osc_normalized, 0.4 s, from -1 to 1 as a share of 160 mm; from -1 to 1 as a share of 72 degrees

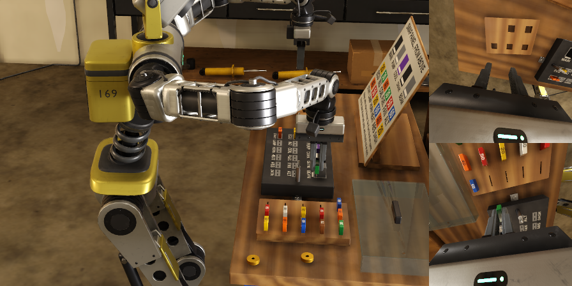R 434 -200 105, 0 0 -100, -99 13 0, 8. L 460 327 168, 0 0 -100, -13 -99 0, 39. Base. Camera 160 -1653 913, 2 89 -46, 100 -2 0

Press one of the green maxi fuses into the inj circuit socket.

[-0.052, 0.705, 0.000, 0.000, 0.000, 0.000, 1.00, 0.000, 0.000, 0.000, 0.000, 0.000, 0.000, 0.30, 0.000, 0.000, 0.000]
